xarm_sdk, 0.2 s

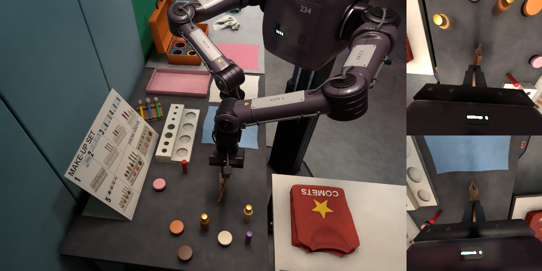R 388 -24 138, 0 0 -100, -64 77 0, 6. L 524 86 138, 1 0 -100, 64 -77 0, 6. Base. Camera 943 464 963, -44 -51 -74, -74 68 -3
right.set_servo_cartesian([388.2, -24.1, 138.3, 179.9, 0.3, -139.9])
right.set_gripper_position(43)
left.set_servo_cartesian([523.5, 86.4, 137.7, 179.8, -0.3, 39.9])
left.set_gripper_position(44)
base.move(0.0, 0.0, 0.0)

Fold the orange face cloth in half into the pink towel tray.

right.set_servo_cartesian([388.4, -23.8, 161.2, 179.9, 0.2, -139.9])
right.set_gripper_position(55)
left.set_servo_cartesian([523.4, 86.2, 160.5, 180.2, 0.0, 40.4])
left.set_gripper_position(56)
